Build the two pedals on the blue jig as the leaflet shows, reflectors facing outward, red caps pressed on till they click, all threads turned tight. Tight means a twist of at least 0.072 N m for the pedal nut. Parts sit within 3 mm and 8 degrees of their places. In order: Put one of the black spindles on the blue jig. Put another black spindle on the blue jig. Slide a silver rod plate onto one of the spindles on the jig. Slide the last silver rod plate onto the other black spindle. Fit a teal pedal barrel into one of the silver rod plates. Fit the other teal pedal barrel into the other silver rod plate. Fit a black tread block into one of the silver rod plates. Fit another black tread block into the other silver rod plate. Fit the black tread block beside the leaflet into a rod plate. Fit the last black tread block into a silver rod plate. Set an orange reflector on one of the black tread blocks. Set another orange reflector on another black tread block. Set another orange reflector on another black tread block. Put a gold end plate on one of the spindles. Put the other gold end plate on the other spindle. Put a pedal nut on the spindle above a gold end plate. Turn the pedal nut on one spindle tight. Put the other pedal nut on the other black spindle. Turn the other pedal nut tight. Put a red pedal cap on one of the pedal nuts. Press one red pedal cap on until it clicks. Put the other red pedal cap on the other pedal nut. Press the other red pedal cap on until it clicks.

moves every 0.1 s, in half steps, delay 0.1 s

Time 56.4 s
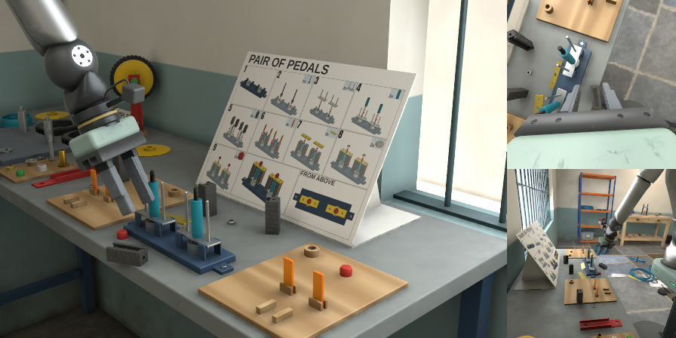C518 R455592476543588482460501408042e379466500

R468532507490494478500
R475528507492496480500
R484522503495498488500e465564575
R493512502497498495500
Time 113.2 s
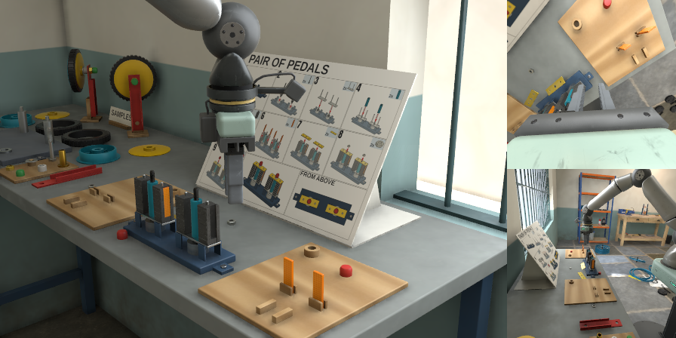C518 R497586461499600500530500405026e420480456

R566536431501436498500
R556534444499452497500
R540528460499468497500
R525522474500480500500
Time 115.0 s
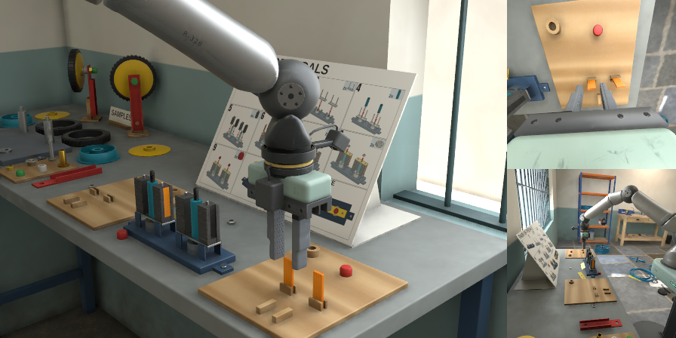C518 R511600447500600500567500426032e432497446

hold
hold
R499488502500502500500
R497468501500506500500
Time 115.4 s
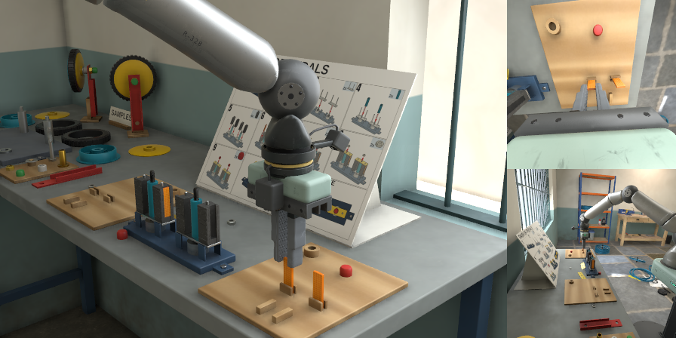C518 R511599447500600500567500426015e432497446

R486450512500526500500
R467442531500558500500
R454442546500582500500
R446450550500596500500
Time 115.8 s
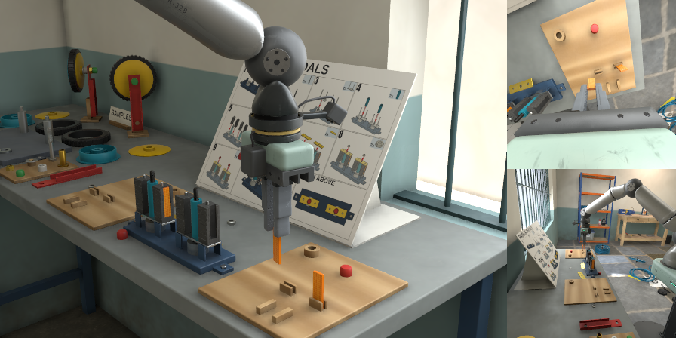C518 R505587453501600500533500405015e425485452

R443456553499604502500
R442460555499606502500e451450549
R443464553500600500500
R444468551502588501500
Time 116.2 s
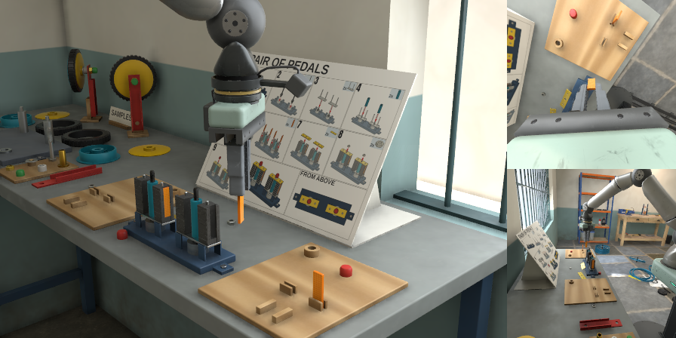C518 R492578465501600499456500410015e413474464

R452478545502568501500
R465490531500544500500
R480498517500524500500
hold
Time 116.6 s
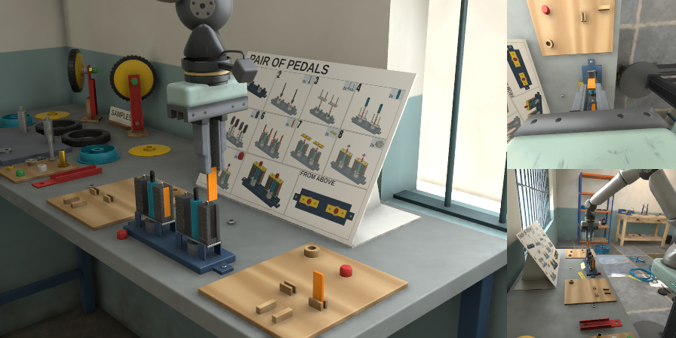C518 R484575472501600500426501433015e406469469

hold
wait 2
R502502501
R502506501
R502508501502500501500
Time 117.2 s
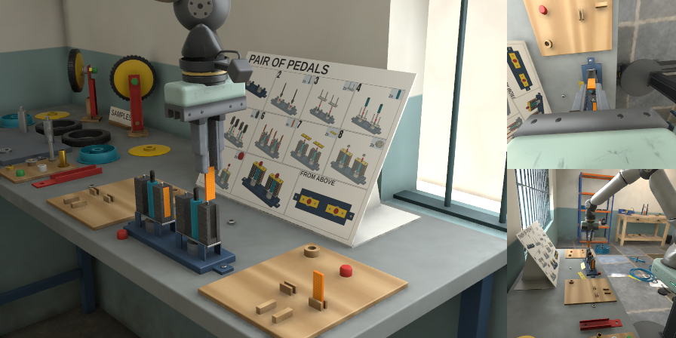C518 R484575472501600500426500433015e406469469

R500508500
R500508500
R500510500
R500510500
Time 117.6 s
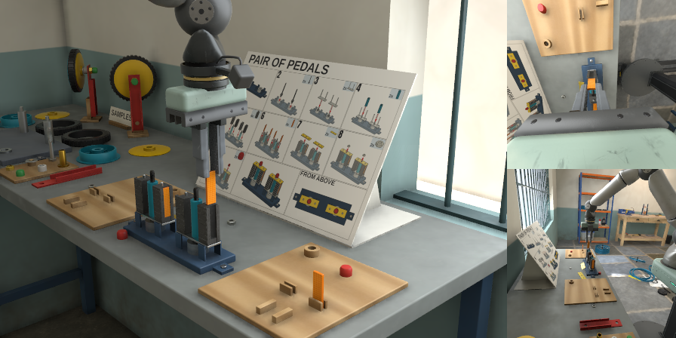C518 R484577472500600501426501433015e407470469

R500508500
R500506500
hold
hold
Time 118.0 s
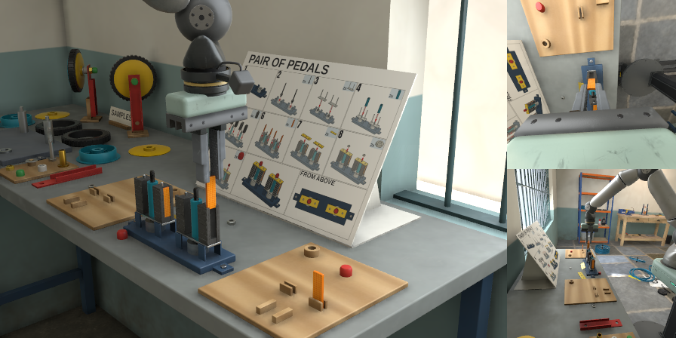C518 R484579472500600501426501433015e408470469

hold
R500510500
R500522500
R500526500
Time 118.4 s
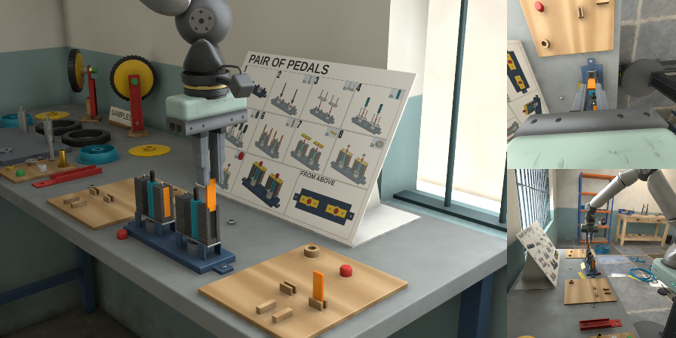C518 R484581472500600501426501433015e409471469

R500526500
R500526500
R500524500
R500516500
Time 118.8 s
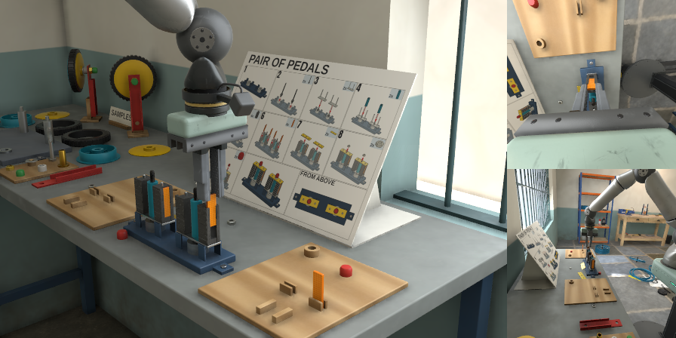C518 R484587472500600501426501433015e412473470

R498512499
hold
hold
hold
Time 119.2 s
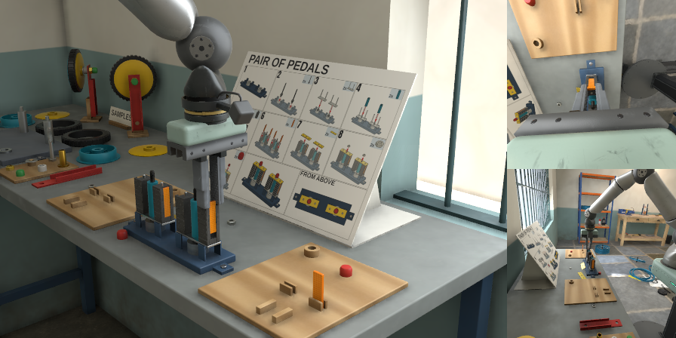C518 R484588472500600501426501433015e412474470

R502500501500502500511
hold
R500500500
hold
R501492498500496500500
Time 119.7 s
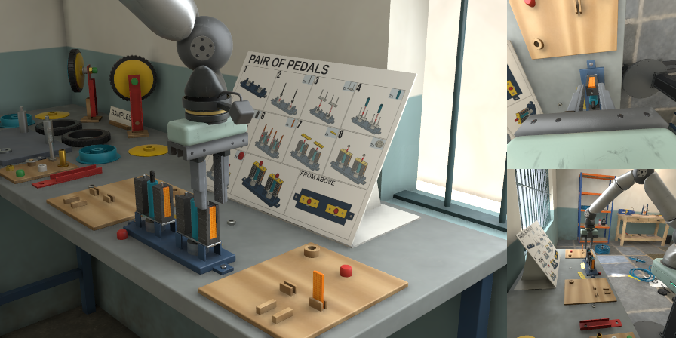C518 R484588472500600501425501434026e412474470

R504480495500492500500
R518476483500480500500
R539484464500462500500
R555498446500442500500
